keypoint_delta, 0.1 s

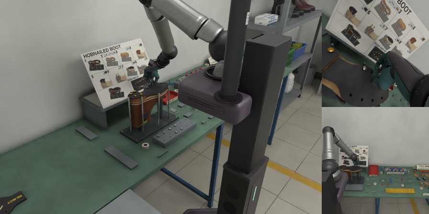R -55 613 1341, -2 100 3, -73 -3 68, 2, tips 18 34 106, 19 57 108, 7 44 67, -10 41 60, -21 40 54. Base. Camera 846, 0 49 87, 100 0 0

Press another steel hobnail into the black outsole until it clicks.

R499505499497500504504500497t500501499i500497498m500500500r500500500l500500500
